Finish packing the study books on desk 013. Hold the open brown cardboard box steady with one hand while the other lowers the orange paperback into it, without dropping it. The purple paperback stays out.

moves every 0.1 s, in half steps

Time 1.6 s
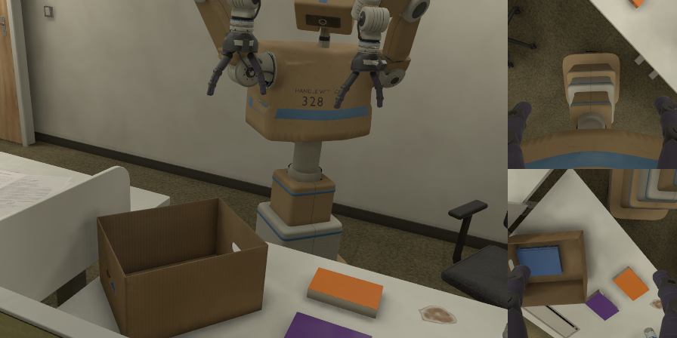C522 R497563549500600500593500538126t500426646i500574647e468498596 L586573579500600500407500462126t500575646i500426647e624501624

R501498504 L501498504
hold
R496496501497500499500
R488494502497502499500
R478494503495504498500
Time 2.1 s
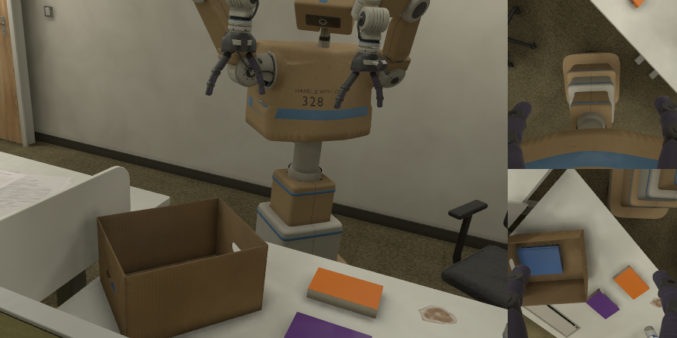C522 R496563549501600499593499537126t500426646i500574647e467498597 L586573579500600500407500462126t500575646i500426647e624501624

R471494502492504494500e475510519
R465496502491504492500e470512525
R456498502491506492500e465516529
R451502504489506493500e460522531
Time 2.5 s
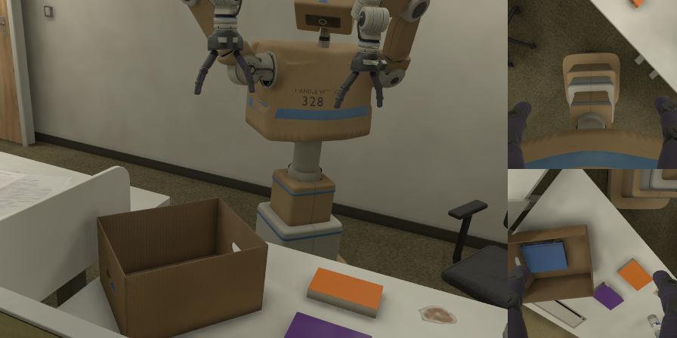C522 R488563548506600493594496534126t500426646i500574647e460502603 L586573579500600500407500462126t500575646i500426647e624501624

R449506505489506491500e455530535
R447512506487504487500e451538536
R448520507487502487500e447546535
R452528508488502485500e447554531
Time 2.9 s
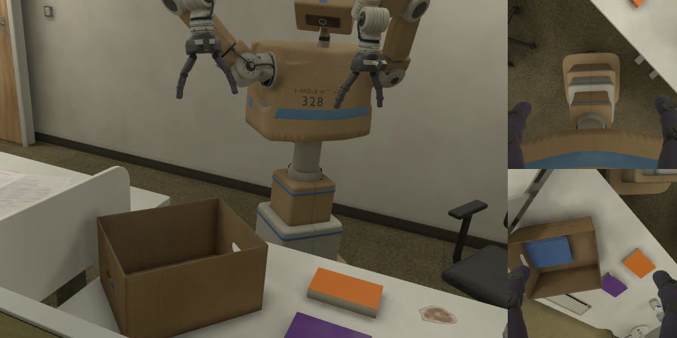C522 R476566548516597484594490532126t500426646i500574647e448510611 L586573579500600500407500462126t500575646i500426647e624501624

R460534505488500485500
R467544503488496485500
R479550501488492485500
R492554496488488485500
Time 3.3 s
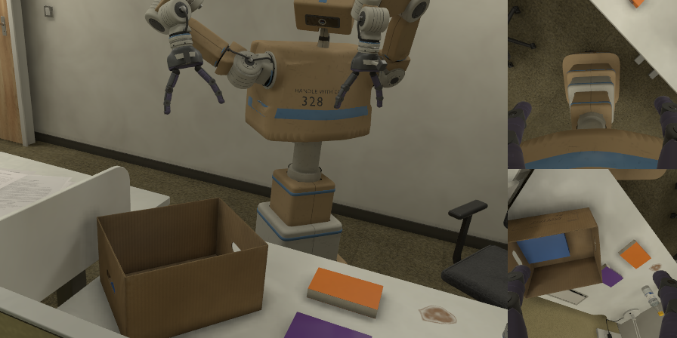C522 R469576548529593476591481536126t500426646i500574647e437526616 L586573579500600500407500462126t500575646i500426647e624501624

R506558492487482486500e463584496
R521558487487478487500e468586481
R534554482486476490500e478580472
R547548477485472493500e481580464
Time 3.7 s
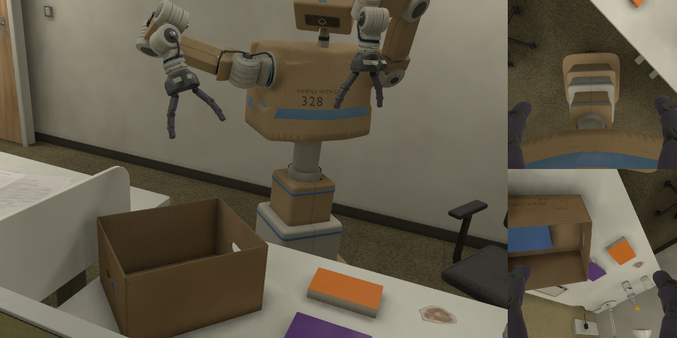C522 R473589544543586473582476552126t500426646i500574647e430545613 L586573579500600500407500462126t500575646i500426647e624501624

R559540475485470494500e490568453
R574536475487468494500e497558442
R586534475494470494500e508546425
R594530478502474495500e518530411
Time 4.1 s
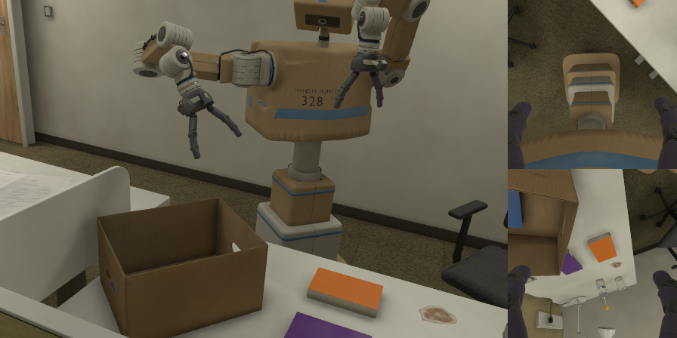C522 R489598538553582477566477572126t500426646i500574647e430557600 L586573579500600500407500462126t500575646i500426647e625501624

R599528487514480497500e529514399
R594526495522488503500
R578524501527494510500
R561524505527498516500e550464417 Le493502498
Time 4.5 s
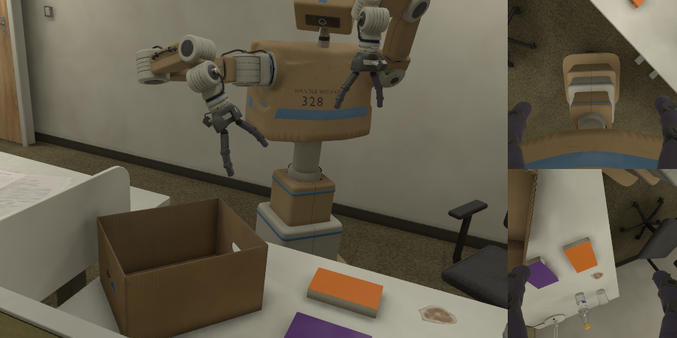C522 R509605536553585496559467574126t500426646i500574647e438557578 L586573579500600500407500463126t500575646i500426647e624501624

R544520504523504524500e552452429
R523514500516508528500e553444444
R509512497511510532500e550440455
R495506491507514532500e548438469
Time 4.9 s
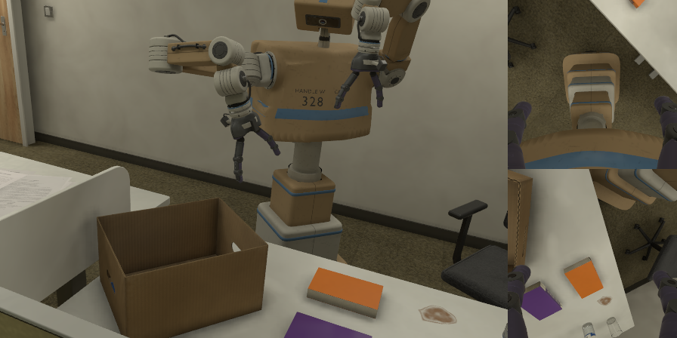C522 R515610536534594506568470567126t500426646i500574647e449545565 L586573579500600500407500463126t500575646i500426647e624501624

R486500490504516530500e545442478
R481496488499516528500e542448486
R476492485496516527500e539450491
R474488486498516524500e534456495
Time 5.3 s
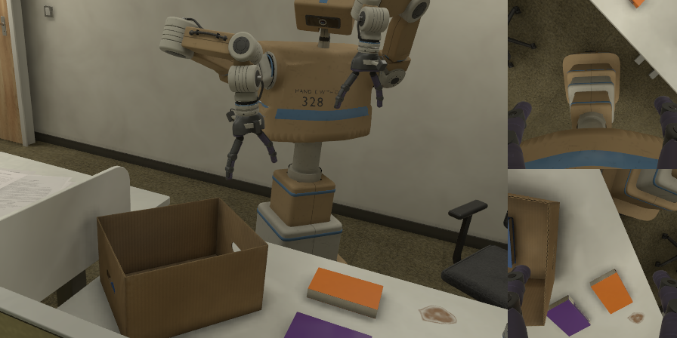C522 R510610532514599504581486557126t500426646i500574647e458533562 L586573579500600500407500462126t500575646i500426647e624501625

R475486489496514520500e530464496
R480488490495512516500e523468500
R485490493496510512500e517478500
R490490497496506508500e511488501
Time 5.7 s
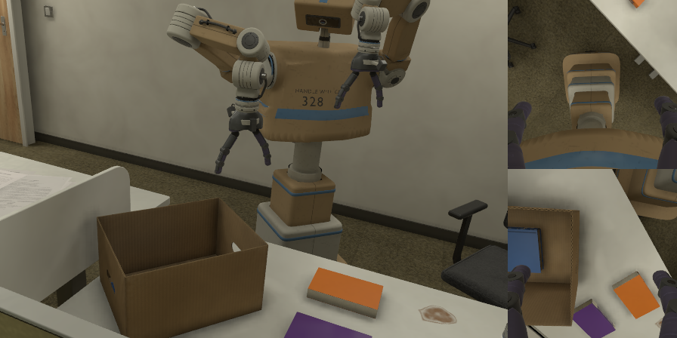C522 R505608530503600501587497550126t500426646i500574647e463526562 L586573579500600500407500462126t500575646i500426647e624501624

Re506494500
R499496503
hold
hold
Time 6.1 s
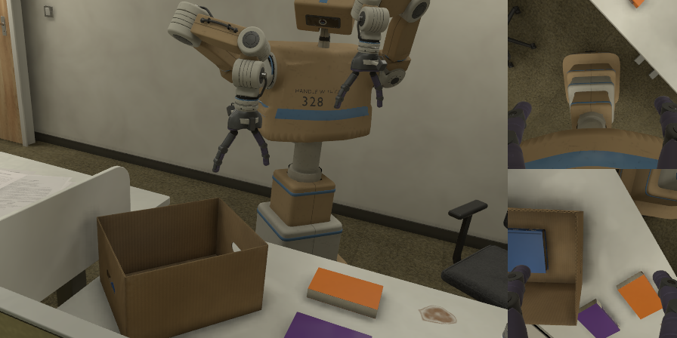C522 R504607529500600500588500548126t500426646i500574647e463525563 L586573579500600500407500462126t500575646i500426647e624501624

hold
hold
hold
R502494506
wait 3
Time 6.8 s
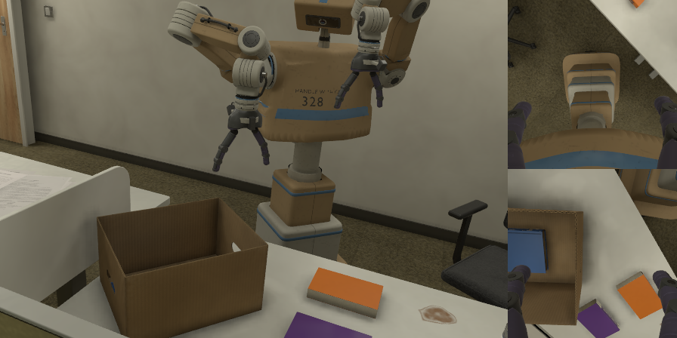C522 R504607529500600500588500548126t500426646i500574647e463525563 L586573579500600500407500462126t500575646i500426647e624501624

R503518503 L503502501498498501500t500491500i500510500
R502544506 L501506497496498501500t500488500i500512500
R501568504 L501510496494496502500t500489500i500511500
R501582504 L501512496492496503500t500492499i500510499
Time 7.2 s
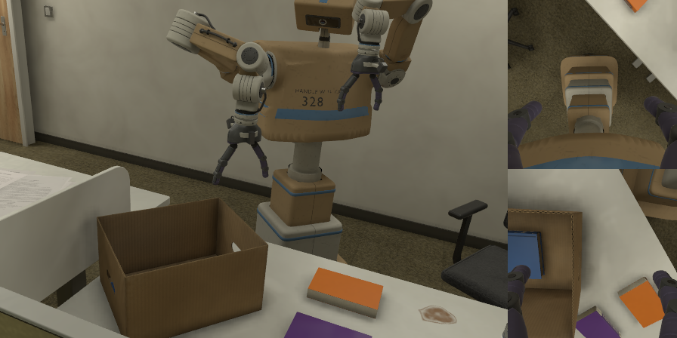C522 R504619529500600500588500548126t500426646i500574647e463530560 L586575577499600497408498460108t500563646i500438647e626502623

R501588504e501556472 L502516493492496503500t500493500i500504500
R501588504498500501500e501566472 L501518491492494503500t500494500i500504500
R501586504e500566477 L499520492491492505500t500503501i500505501
R502580506e504564480 L499522490489492506500t500494502i500520501
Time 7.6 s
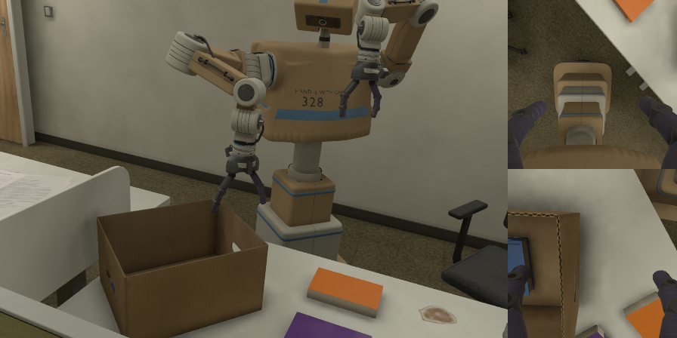C522 R504639530499600500588500548126t500426646i500574647e463543554 L586580575497600491410493456098t500559647i500444647e630504621

R510560516e504550486 L499526490489492506500t500499500i500502500
R517536526e503534490 L495526491490490508500t500496500i500503500
R525514536500500500500e508522491 L493526492491488510500t500501499i500491499
R532502544503500501500e517506488 L493528492492488509500i500495499
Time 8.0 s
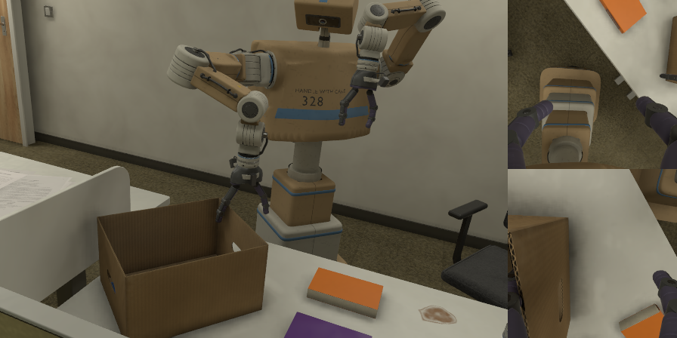C522 R508647535499600500588501548126t500424645i500574647e465551552 L584586571492598484415485450091t500555647i500448647e635507617

R538498550505500502500e528498484 L492528494493488511500t500500499
R542496555 L490524495494488513500
R543496557505500502500t500502501 L490522497496488512500
R543496557505500502500t500503501 L489520499498488511500
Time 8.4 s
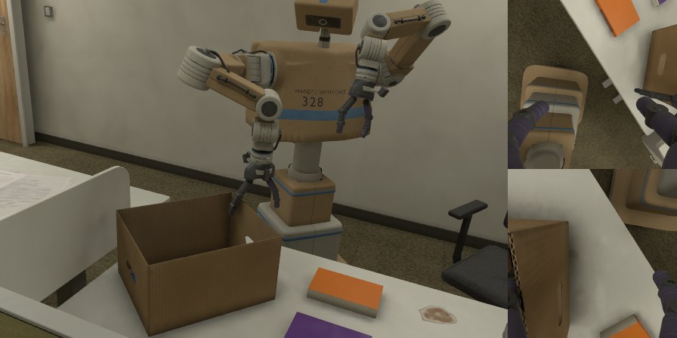C522 R517647547497600504588501548126t500424645i500574647e472550548 L582592570486597479422476443093t500555646i500445647e639512613

R540498556505500502500 L489516499497490510500
R541498558t500503501 L490514501499490509500
R543496557504500501500 L492512503499492509500
R542496553505500502500 L494508502498494507500
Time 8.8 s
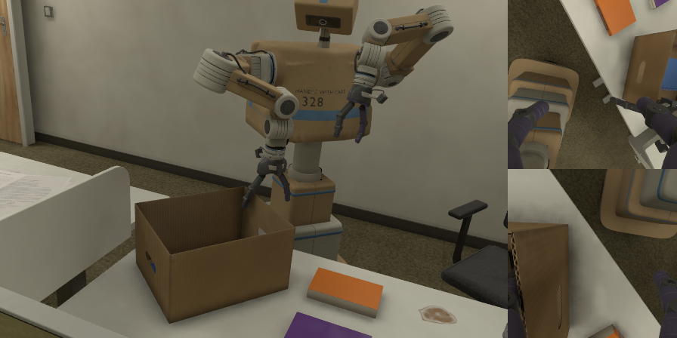C522 R526646559496600507588500548126t500425646i500574647e482551544 L579595569481595477427470438093t500555646i500445647e641515610

R535498547505500502500e551500489 L496506501499494504500
R528498539e540498493 L497504503499496503500
R517498524t500502502 L497500503499498503500
hold
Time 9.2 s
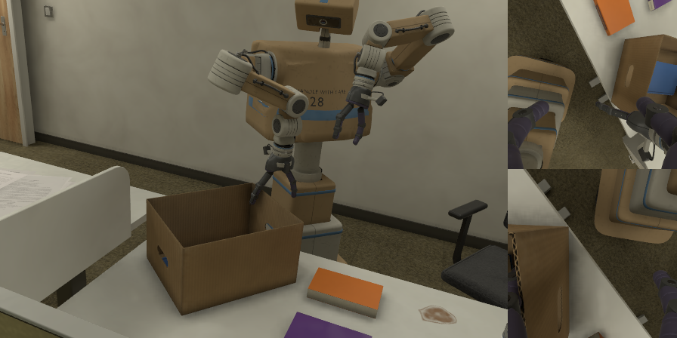C522 R530646565495599509587500548126t500425646i500574647e492550542 L579596569479595476430468436093t500555646i500445647e641516610

hold
Rt500503501
L503498503
Rt500503501
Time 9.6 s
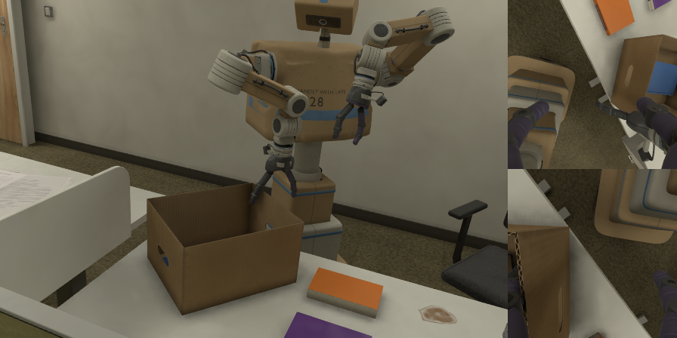C522 R530646565495599509587500548126t500426646i500574647e492550542 L579596569479595476430468436093t500555646i500445647e641516610

L504498505
L504496505
Rt500502500
hold
L501498504
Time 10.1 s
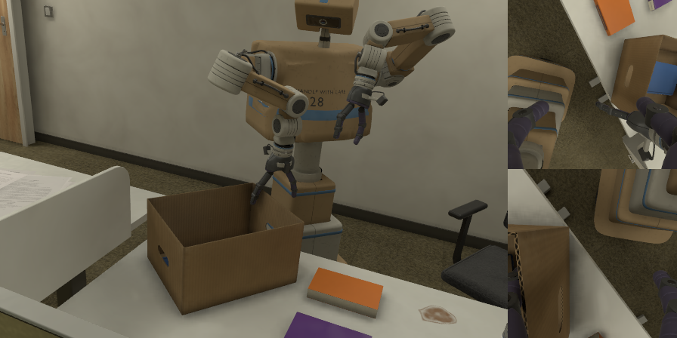C522 R530647565495599509587500548126t500427646i500574647e492551542 L579596569479595476430468436093t500555646i500445647e642516610

hold
R497494499t500499500 L499498504501496504500t500497500i500502500
R492486488 L494502502507484508500t500490500i500513500
R488472483501500502500 L489506499512472517500t500497500i500503500
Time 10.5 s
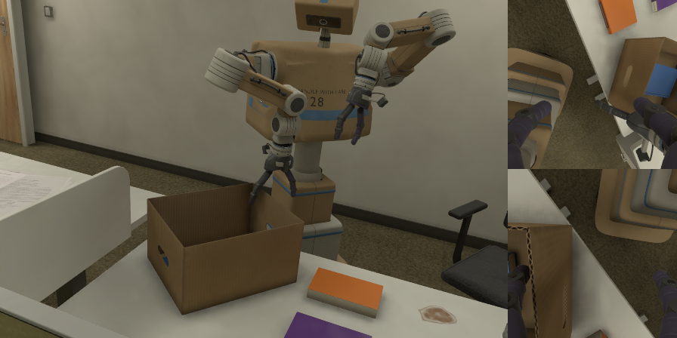C522 R529645563495599509588500548126t500427646i500574647e490550543 L578597569477595478437468429082t500550646i500451647e642517609

R491450486t500499500 L484508497515462526500t500490500i500515500
R497432486500500500500 L482510498519454530500t500503500i500496500
R502422482499498498500e482444521 L482510498524450532500i500496500
R514432472497492499500e496438518 L480508498524452532500
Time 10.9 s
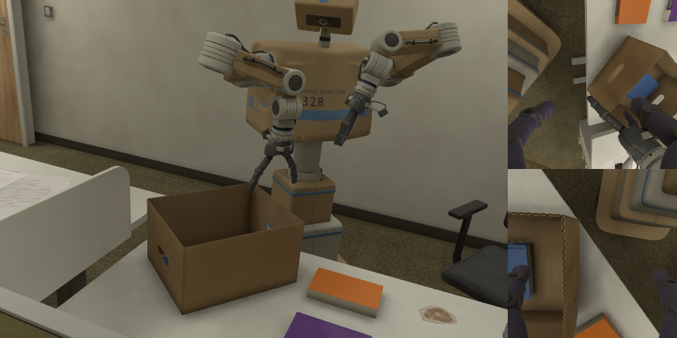C522 R529631559496600508587500550126t500426646i500574647e484540546 L573599568463591482473471408083t500550646i500451647e648525605

R535454454494484496500e518456511 L480510496524450534500
R551476440493478492500e530482500 L482510498526450533500
R556490434493474492500e534496495 L484508497528452533500
R554494437491474492500e538500493 L483506500528454533500
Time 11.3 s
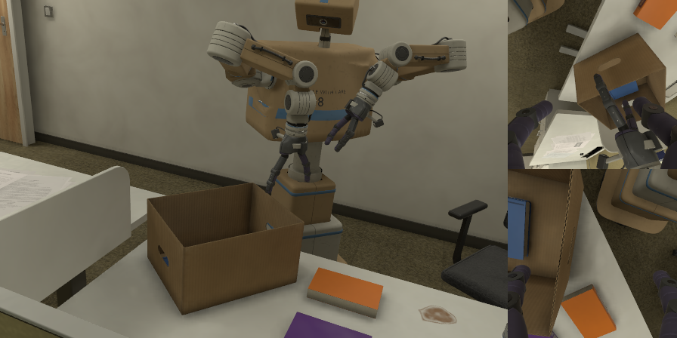C522 R539626545500600504577498564126t500426646i500574647e490534547 L569602567447583483514489402086t500551646i500449647e654536602

R554494437490474491500 L483506500530454532500
R554494437490474489500 L485504501530454532500
R554494437490476491500 L485504501530454532500
R556494436490474491500 L487504500533454533500
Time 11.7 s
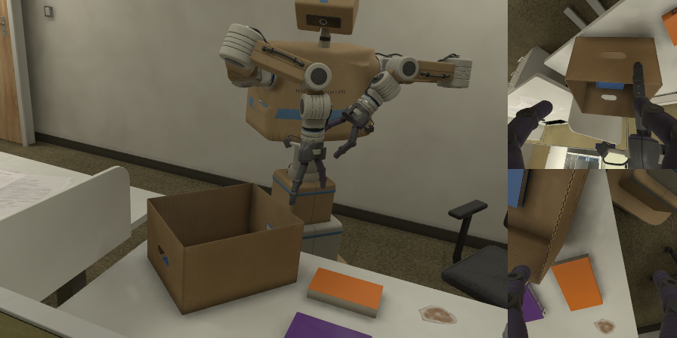C522 R552625531507600498563497578126t500426646i500574647e497535546 L565603566435573480547519414086t500551646i500449647e660548601

R556496436490474491500 L488502502533456533500
R556498436490476491500 L490500501534458531500
R556504436490478491500 L490502501534458533500e522550509
R553514438490482491500 L491502499534458533500
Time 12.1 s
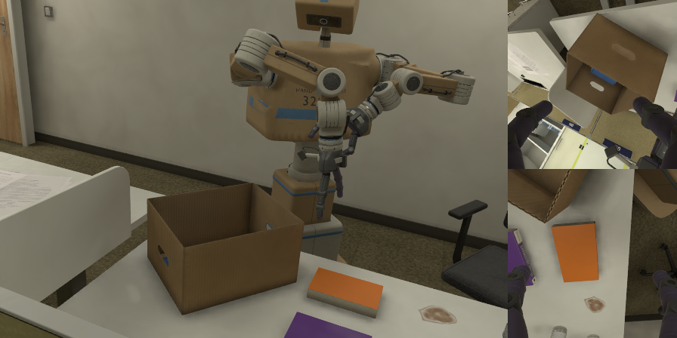C522 R564626516514599495548498588126t500426646i500574647e507537545 L562604565426562475563552442086t500551646i500449647e665560602

R553528439492486494500 L492500501536458532500
R548536443494488496500 L492500501536458532500
R546538448494492496500 L492500501537458534500
R536536458495496498500 L494500500536460532500
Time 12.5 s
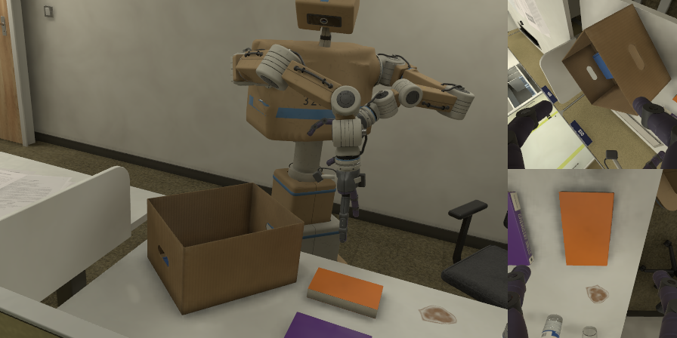C522 R575634503518598493540499591126t500426646i500574647e522546545 L560604564421551466559578481086t500551646i500449647e668571604

R528528469497496497500 L496500499536460532500
R518518483 L483502493536462532500
R507508496 L454508484533468529500
L428514474524476521500e437536477
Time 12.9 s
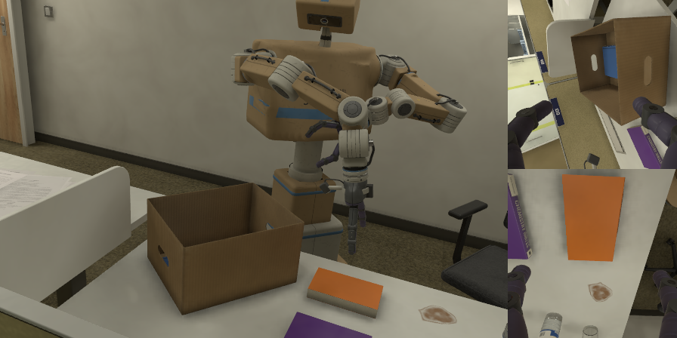C522 R578638499519598493539500592126t500426646i500574647e530552547 L556605562420544458542590513086t500551646i500449647e664582605

L413516469512486511500
L418514469
L435510478
L459508486
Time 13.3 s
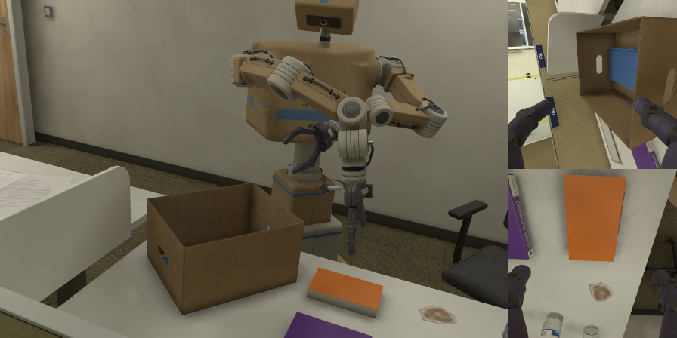C522 R578638499519598492539500592126t500426646i500574647e530553547 L538609554421543456537590521086t500551646i500449647e648586600

L482502496
hold
hold
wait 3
R498496505 L499496503
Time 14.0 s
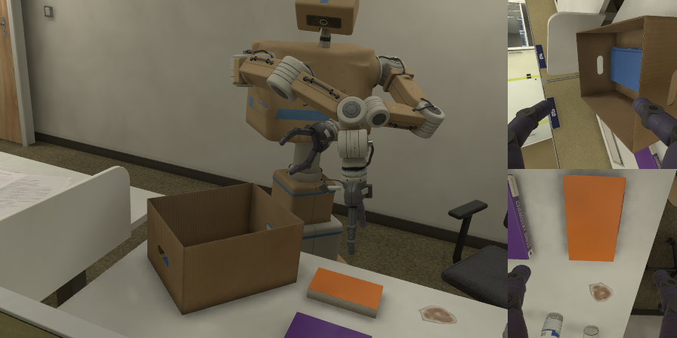C522 R578638499519598492539500592126t500426646i500574647e530553547 L536609554421543456537591521086t500551646i500449647e645586599

L498496501
R498498505
hold
L501496504
hold
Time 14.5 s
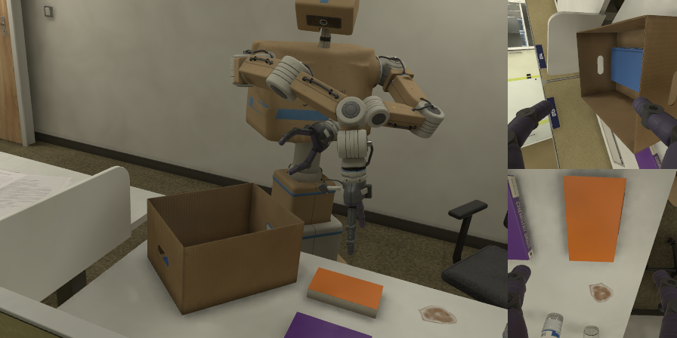C522 R578638499519598492539500592126t500426646i500574647e529553547 L536609554421543456537590521086t500551646i500449647e645586599

R499502504 L501504504e499516504
R499516504e509530501 L501516502e495546510
R500530506e509548501 L501530502e491568511
R498542505e508556499 L501542502e489576512
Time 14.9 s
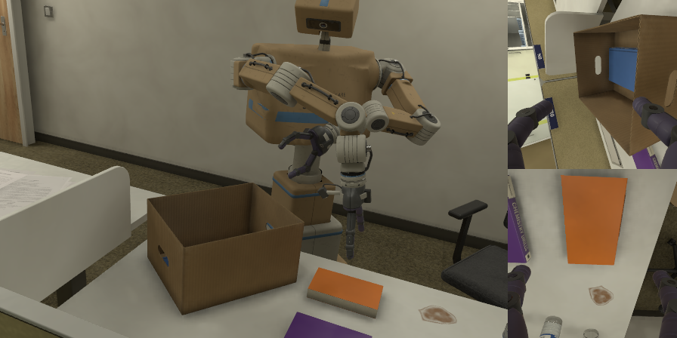C522 R578642499519598492539500592126t500426646i500574647e530558547 L536613554421543456537590521086t500551646i500449647e644594601

R498548505e508558499 L501548502e490576514
R499542504e508550499 L501542504e493564511
R499534504e506544500 L499534504e493554504
R499530504e506542500 L499530503e494550502
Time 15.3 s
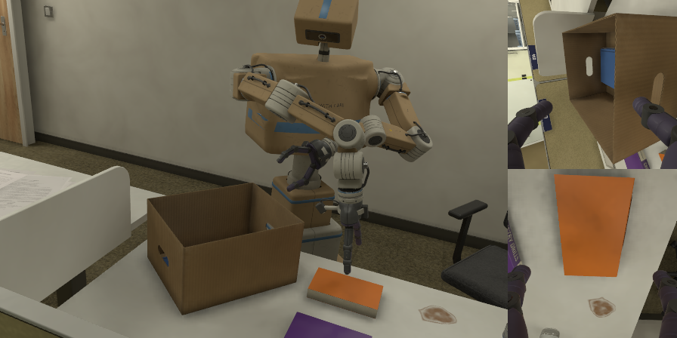C522 R578651499519598492539500592126t500426646i500574647e530568546 L536622554421543456537590521086t500551646i500449647e642609603

R498534505e506546498 L501536502e495554504
R498536505e506546498 L503536501e496554506
R498534505e506544498 L501534504e495550504
R499532504e506542498 L501532504e494548502
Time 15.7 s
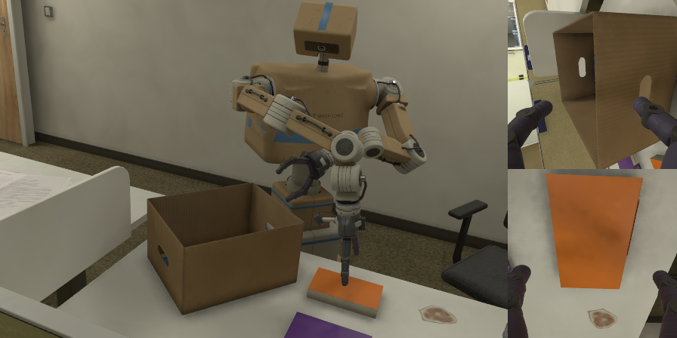C522 R578661499519598492539500592126t500426646i500574647e529577545 L536632554421542456537591521086t500551646i500449647e640621604

R499532504e506542498 L501532504e492550503
R500532506e506542498 L499532503e491552503
R499524504e503538497 L499526503e490548501
R499510504e504528499 L501512502e490536501
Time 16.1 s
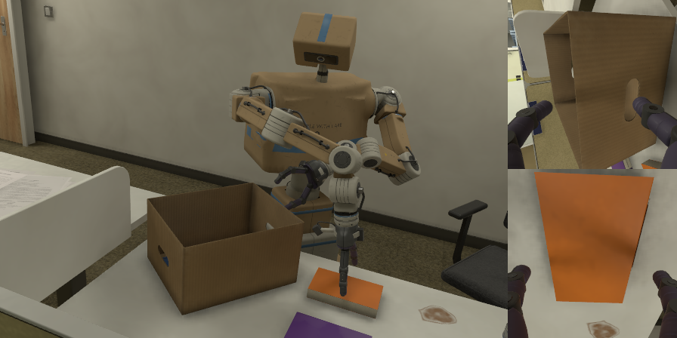C522 R578668499519598492539500592126t500426646i500574647e528586544 L536639554421542456537591521086t500551646i500449647e638632605

Le494518502
hold
hold
hold
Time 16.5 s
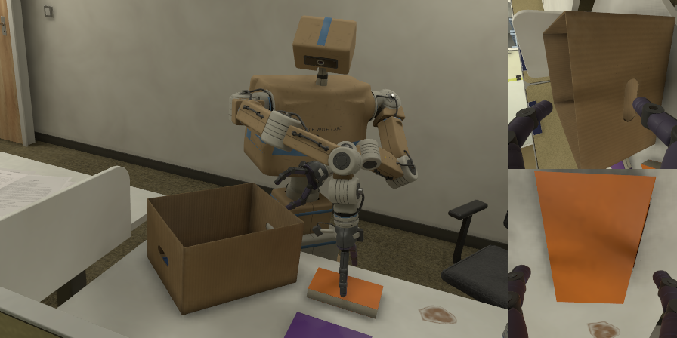C522 R578668499519598492539500592126t500426646i500574647e528587544 L536639554421542456537591521086t500551646i500449647e637634605

hold
Le511490494
Le524472483
Le530460477
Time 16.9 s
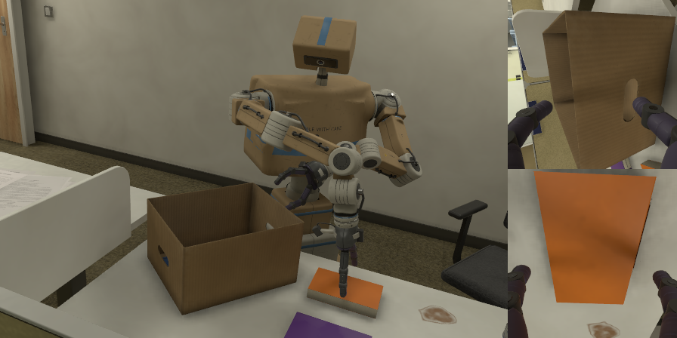C522 R578668499519598492539500592126t500426646i500574647e528587544 L536639554421543456537591521086t500551646i500449647e639631604

Lt500495500i500503500e528456478
R498510507 L490504495t500486500i500511500e512464481
R498526507 L476514485i500512500e488482489
R498534505498498501500 L469518483t500492500i500512500e475498496
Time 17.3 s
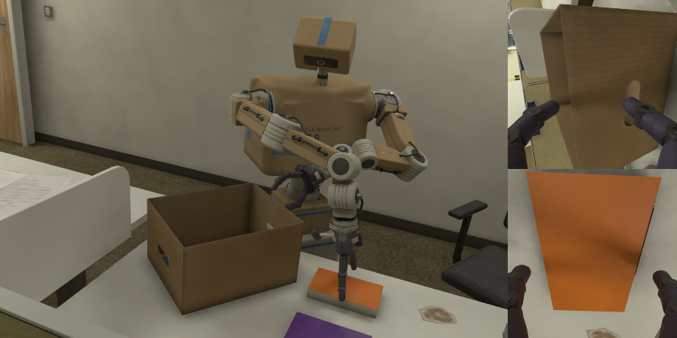C522 R578672499519598492539500592126t500426646i500574647e528589544 L532642551421543456537590521064t500539646i500458647e640624600

R499532504 L470516487t500497500i500512500e472502499
R499532504500500500500 L475512488t500489500i500512500e474502498
R499528504 L479510488i500512500e477500500
R499516504 L485506494t500488500i500499500e485500501
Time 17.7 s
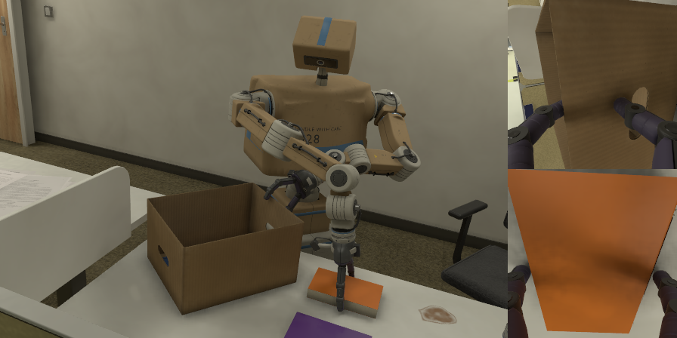C522 R578679499519598492539500592126t500426646i500574647e529594544 L527645548421543456537590521045t500531646i500469647e634624599

R499502504 Lt500497499i500503499e496500499
Lt500495499i500509498
Lt500497500i500503500
Lt500496500i500504500
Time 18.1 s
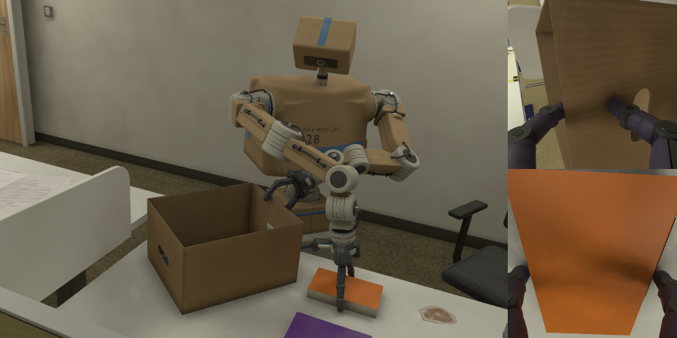C522 R578680499519598492539500592126t500426646i500574647e529594544 L526645548421543456537590521033t500523646i500474647e634624599

Lt500496501i500498501
Rt500503500i500497500 Lt500497499i500506499
Rt500505500i500495500 Lt500493497i500514496
Lt500489495i500521493
Rt500504500i500496500
Rt500503500i500496500 Lt500490497i500519494
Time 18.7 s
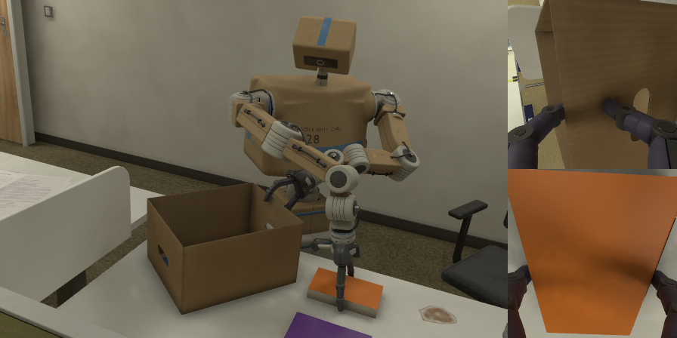C522 R578680499519598492539500592121t500430646i500569647e529594544 L526645548421543456537590521025t500519644i500477646e633624599

Rt500503500i500496500 L501500504499500503500
Rt500503500i500496500
Rt500503500i500496500
Ri500496500
Rt500503500i500496500
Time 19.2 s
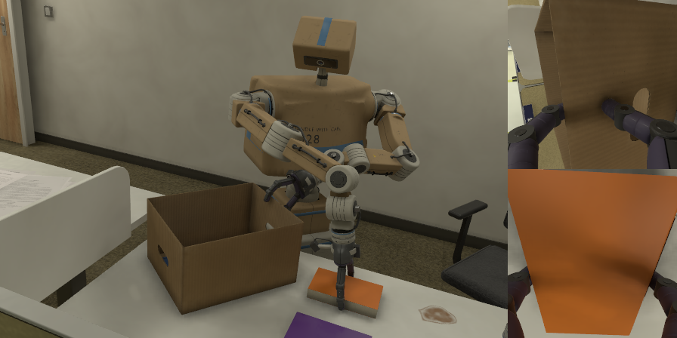C522 R578680499519598492539500592109t500436646i500562647e529594544 L526645548421543456538590521024t500518644i500477646e633624599

Rt500503501i500494501
Rt500510502i500483502
Rt500517502i500473502
R499478504t500517502i500473502
R499454504t500519501i500472500
R498428505
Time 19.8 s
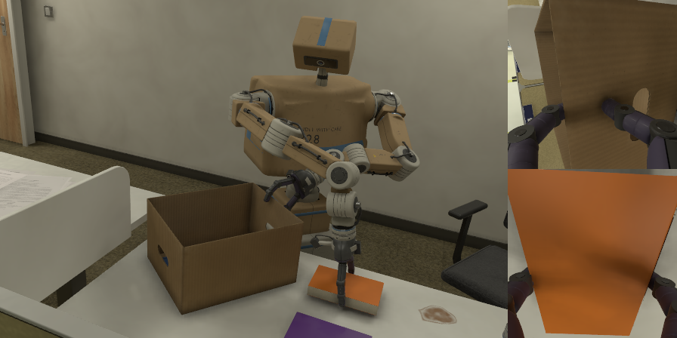C522 R578675499519598492539500592106t500438647i500560647e529591544 L526645548421543456538590521024t500518644i500477646e633624599

R492408507500504500500i500471500
R486396509500508500500
R482394510500508500500
R480396509500510500500e482430508
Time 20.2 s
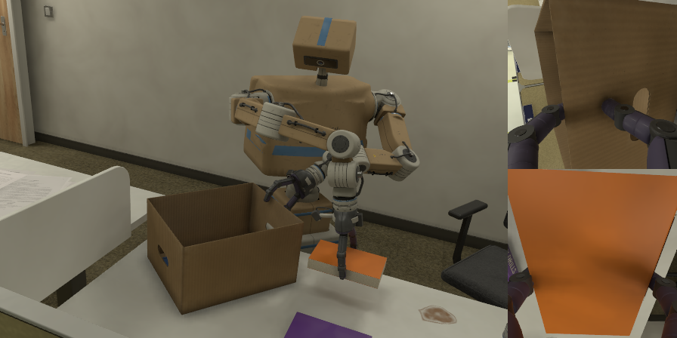C522 R575655500519598491542501591106t500438646i500561647e523579543 L526645548421543456538590521024t500518644i500477646e633624599

R480394509500512500500e484420516
R480398511500510500500e491424522
R480402509502510499500e496430527
R484420508502508499500
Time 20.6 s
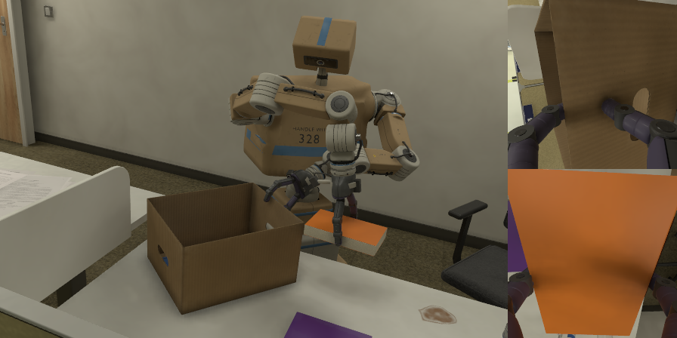C522 R571636501518598489549500587106t500438646i500561647e518561547 L526645548421543456538590521024t500518644i500477646e633624599

R490442508500506500500
R496466506
R498484505
hold
